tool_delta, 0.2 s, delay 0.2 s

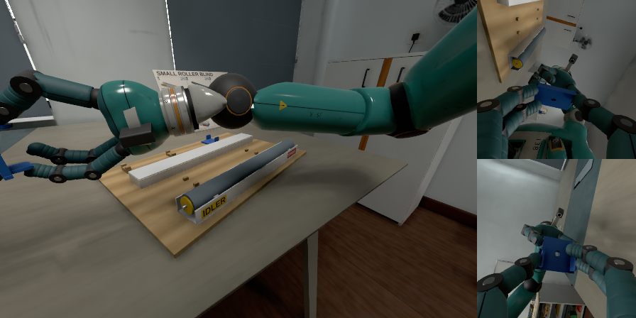R -230 59 183, -94 13 -31, 3 95 33, 37, tips 0 -28 145, 12 20 145, -12 32 147. L -274 62 168, 90 1 43, -7 -98 18, 42, tips 0 29 145, 12 -31 146, -12 -27 146. Base. Head -45 24. Camera 227, 0 41 91, 100 0 0

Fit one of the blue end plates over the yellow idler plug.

R500500500500500500485t500509498i500500500m500485497 L500500500500500500480t500490498i500513498m500507499
